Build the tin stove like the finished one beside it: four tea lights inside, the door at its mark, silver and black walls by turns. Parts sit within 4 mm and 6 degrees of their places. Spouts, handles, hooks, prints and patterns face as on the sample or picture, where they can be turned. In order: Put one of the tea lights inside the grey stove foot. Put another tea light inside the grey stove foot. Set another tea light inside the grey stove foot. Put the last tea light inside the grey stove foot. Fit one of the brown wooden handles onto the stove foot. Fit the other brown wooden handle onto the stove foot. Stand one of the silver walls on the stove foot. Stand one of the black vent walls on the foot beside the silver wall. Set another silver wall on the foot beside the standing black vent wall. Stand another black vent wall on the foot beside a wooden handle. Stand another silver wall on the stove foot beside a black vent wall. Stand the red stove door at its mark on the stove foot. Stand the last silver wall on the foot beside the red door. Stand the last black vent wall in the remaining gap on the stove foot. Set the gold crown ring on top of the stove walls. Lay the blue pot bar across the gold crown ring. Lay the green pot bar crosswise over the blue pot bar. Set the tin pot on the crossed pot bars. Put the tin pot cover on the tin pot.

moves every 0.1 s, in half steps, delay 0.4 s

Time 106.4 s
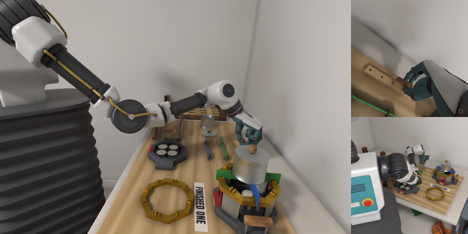C520 R567577394504600499600496491009t515533624i525557626m506557625r490542556l478542551e465544372

R499416502
R498418503
R496434502
R496460499
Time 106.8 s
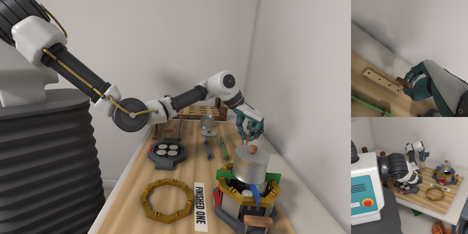C520 R567569394504600499600496491009t515533624i525556626m506558625r490542556l478542551e466543371

Rt503520493i497488495r500501500
hold
hold
hold
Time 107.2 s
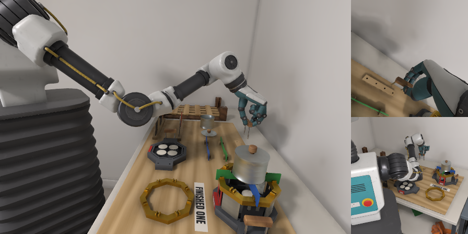C520 R567555394504600499600496491009t515533624i525556626m506558625r490542556l478542551e470539372

B500506499
B500515496
B500526493
B501536491
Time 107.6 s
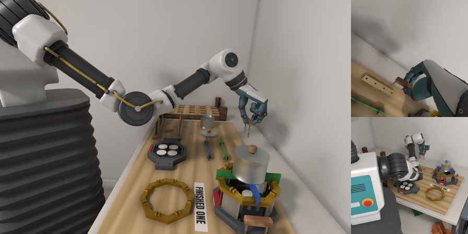C520 R567555394504600499600496491009t515533624i525556626m506558625r490543556l478542551e470538372

B501546489
B501553487
B502559485
B502564483
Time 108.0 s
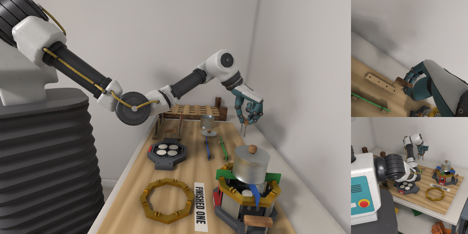C520 R561555398504600500599496490009t515533624i525556626m506558625r490543556l478542551e464538379

B502568482
B502569482
B502571482
B502570482
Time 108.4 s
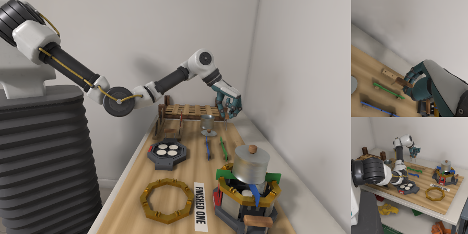C520 R548555409504600499599496486009t515533624i525556626m506558625r490543556l478542551e453538390

B502565484
B502561485
B501555486
B501549487
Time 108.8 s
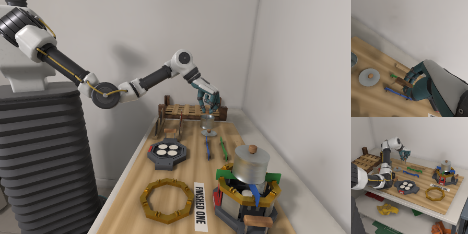C520 R532555424504600499598496481009t515533624i525556626m506558625r490543556l478542551e436538410

B501540490
B501531492
B500520495
B500510497
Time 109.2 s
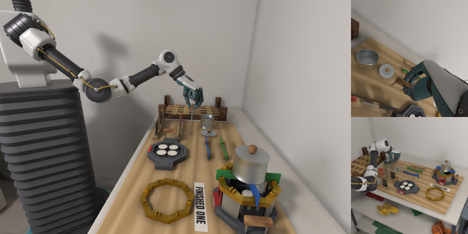C520 R519555438504600499597496476009t515533624i525556626m506557625r490543556l478542551e421538429

R500498497
hold
hold
hold
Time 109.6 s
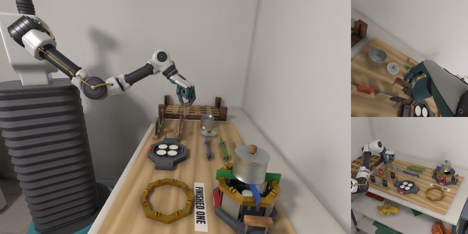C520 R512554445504600498597496474009t515533624i525556626m506557625r490543556l478542551e414538439

hold
hold
hold
hold
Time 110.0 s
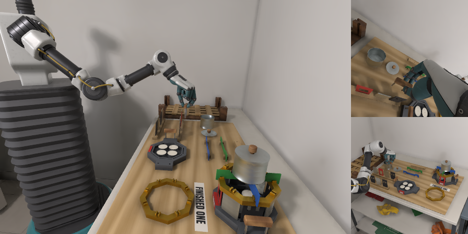C520 R513555444503600499597496474009t515533624i525556626m506557625r490543556l478542551e414538439

hold
hold
R491498488500508500500t504520492i496488495m500493497
R487500475500516500500
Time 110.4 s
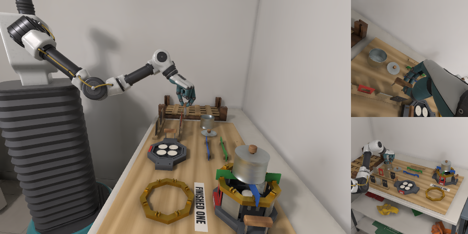C520 R512555445504600499597496474009t515533624i525556626m506557625r490543556l478542551e414538440

R481504455500528500500
R478506443500534500500
R474508435499540502500
R474508432499542502500
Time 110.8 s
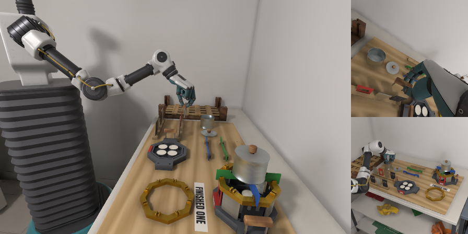C520 R512555443503600499596496471009t516533624i523556626m506557625r490543556l478542551e413538439

R474508432499542502500
R474508432500542500500
R474508432500542500500
R474508432497542500500
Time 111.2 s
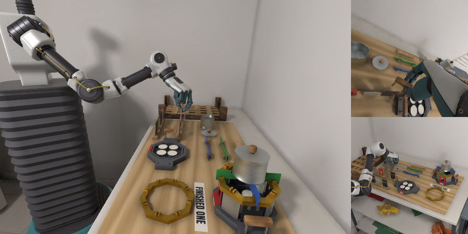C520 R507557430502600498585497447009t516533624i523557626m506557625r490543556l478542551e411540433

R474508432499542502500
R472508434499542502500
R474506432500540500500
R474506432499540502500t502520493
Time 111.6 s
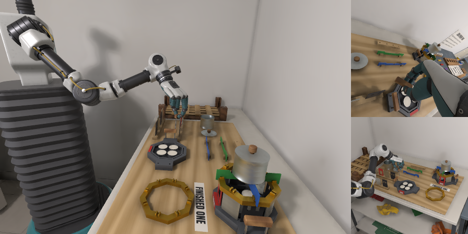C520 R503560417502600497567497425009t516533624i523557626m506557625r490543556l478542551e410540427

R474508432499542502500
R474508432499542502500
R474508432498542499500
R474508432500542500500
